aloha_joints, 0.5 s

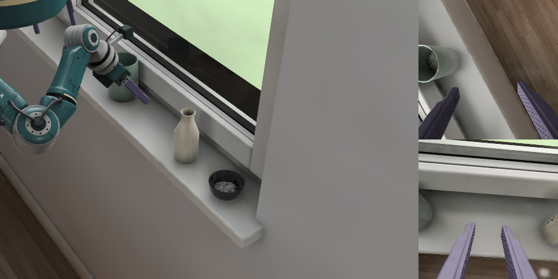R joints 27 49 -16 122 -139 91 35, 418 -268 106, 61 -1 -79, -2 -100 0, 36. L joints 90 18 -66 96 91 -100 144, 338 3 193, 8 -23 -97, -90 39 -17, 80. Torso joints 744. Camera -210 -1263 843, 53 61 -59, 79 -61 7
[1.576, 0.306, -1.160, 1.674, 1.581, -1.741, 2.515, 1.00, 0.470, 0.860, -0.283, 2.137, -2.428, 1.591, 0.610, 0.45, 0.744]

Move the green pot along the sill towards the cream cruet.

[1.577, 0.305, -1.158, 1.673, 1.584, -1.742, 2.514, 1.00, 1.073, 0.573, -0.775, 1.858, -2.311, 1.832, 0.845, 0.45, 0.743]
